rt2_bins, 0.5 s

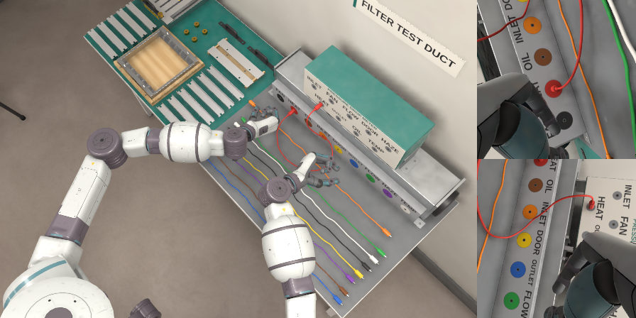R 1000 -99 168, 60 -64 -48, 74 67 4, 10, tips 21 37 153, 23 80 155, 9 54 93. L 1026 286 89, 53 75 -41, -78 62 12, 10, tips 21 -36 153, 23 -79 154, 9 -54 93. Base. Camera 546 -370 1479, 18 37 -91, 75 -65 -12

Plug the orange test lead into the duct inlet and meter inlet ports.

0 138 51 102 131 125 56 233 128 128 128 128 128 128 128 128 128 129 150 123 110 114 191 232 128 128 128 128 128 128 128 128 128 128 128 128
